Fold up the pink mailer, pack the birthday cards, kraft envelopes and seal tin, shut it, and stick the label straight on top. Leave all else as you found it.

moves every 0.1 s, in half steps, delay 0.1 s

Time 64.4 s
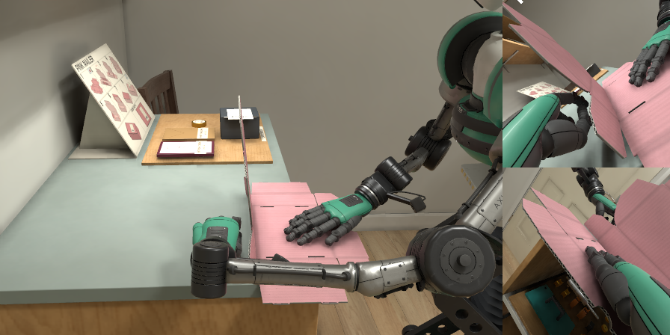C521 R541635480463592485421460453029t556604574i527644597m504653602r482645597l460623586e620611573 L492622451500582557499557418000t532422595i530392622m505460564r490462559l478463555e570593404

L497504500
Ri500494505m500494507
Ri500496504
Rm499495506
hold
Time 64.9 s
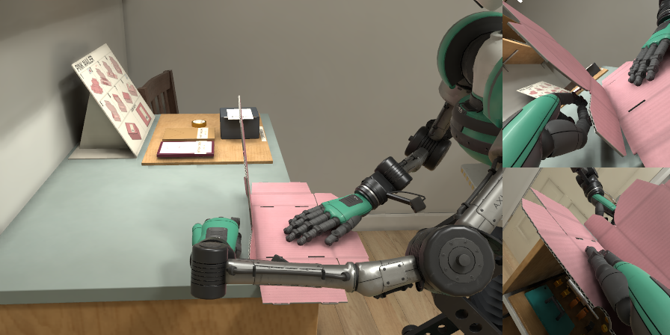C521 R541635480463592485421460453029t556604574i527643597m505653603r482645597l460623586e620611573 L492622451500582557500557418000t532422595i529390621m505460564r490462559l478463555e570593404

Rm499495505 L500500494
R497506500504504493500m499494506 L503494463500498500500
R499496499503506494500m499495506e490500493 L507490428499496499500
R499486499503504497500i499495505m499494506 L510486408497496500500
R497478503503498497500 L513484408497494500500
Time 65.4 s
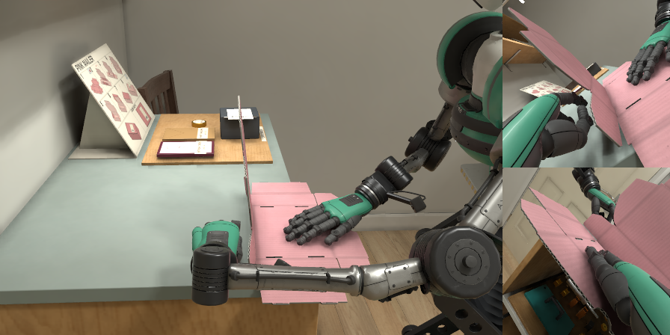C521 R541634479463592485420461454028t556604574i527642598m505652604r482645597l460623586e620611572 L492621444499582557501557418000t532422595i529390621m505460564r490462559l478463555e571593401

R497468520504480493500m499496504 L516486417496494499500
R497456540507462490500i500503497m500503497 L517488426493492499500
R494452551510452487500i500504496m501505494 L518488436493492499500
R493452549511450486500i500504496m501505494 L521490442493490499500e534490460
R486454542511448486500 L528490449494488500500
